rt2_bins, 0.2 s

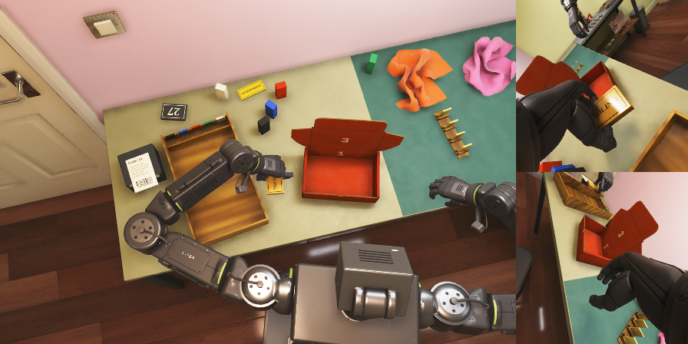R 371 -260 173, 0 0 -100, 50 87 0, 29, tips 12 19 104, 17 60 105, 4 60 105, -10 60 102, -23 62 92. L 394 210 160, -1 0 -100, -15 99 0, 28, tips 13 -12 91, 13 -67 91, 5 -38 53, -9 -36 47, -18 -35 43. Base. Camera 0 159 1448, 30 7 -95, 10 -99 -5

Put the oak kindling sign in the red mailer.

0 128 128 128 128 128 128 165 128 128 128 128 128 128 128 128 128 128 128 128 128 128 128 142 95 120 129 126 113 216 128 128 128 128 128 128 128 128 128 128 128 128 128 128 128 128 128 128
